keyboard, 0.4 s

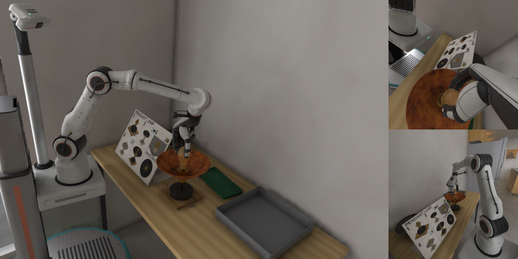R -2 648 1150, 11 97 -20, -49 23 84, 51, tips 27 30 177, 34 101 178, 8 103 178, -14 61 79, -31 60 72. Camera 905, 3 42 91, 100 -8 0

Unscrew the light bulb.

> z2 thumb 2 -18 3 index 2 11 2 middle 0 10 2
